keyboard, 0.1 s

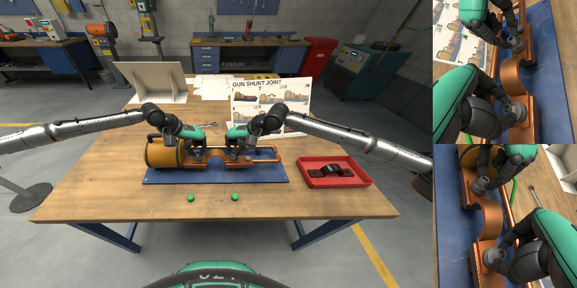R 68 415 375, 0 100 -1, -81 1 59, 3, tips 15 33 124, 16 60 126, 6 44 67, -10 40 59, -21 40 53. L -74 416 372, 0 100 0, -90 0 -43, 2, tips 15 -36 124, 16 -62 126, 7 -44 67, -10 -40 59, -21 -40 53. Base. Head 0 42. Camera 521, 0 70 71, 100 0 0

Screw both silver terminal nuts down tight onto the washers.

R> e10 x3 middle 0 0 -1 little 0 0 -1 L> d1 f1 e10 x2 middle 0 0 -1 little 0 0 -1
